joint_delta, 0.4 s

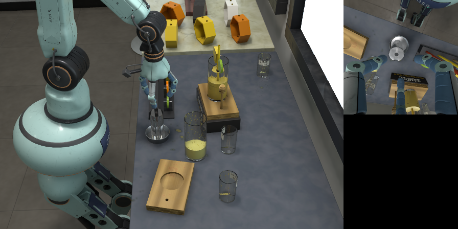R joints 14 -11 137 4 46 -94, 260 -61 168, 0 2 -100, 23 97 2, 66, tips 0 -41 146, 35 20 146, -35 21 147. Torso joints 272. Base. Camera 306 -1176 997, 0 78 -63, 100 -3 -4

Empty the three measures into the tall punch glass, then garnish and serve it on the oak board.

R525503512491487481501t500500500i500500500m500500500 B500500500
